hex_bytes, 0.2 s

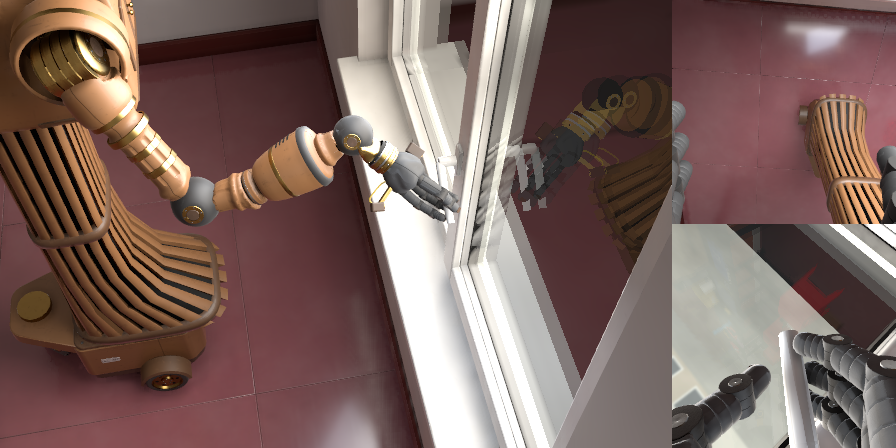R 177 1341 1013, 78 53 -33, -28 76 58, 20, tips 0 -19 145, 23 15 146, 0 20 147, -23 15 146. L -247 1191 1792, 0 100 0, 17 0 -98, 126, tips 0 76 145, 23 -74 147, 0 -74 147, -23 -74 147. Camera 2415, -2 81 59, 100 3 0

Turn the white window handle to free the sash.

7CD76D7C893083D6B8FC78008008008008008008007EE7FA8008147FE800800800800800800000800800800800800800800800800800800800
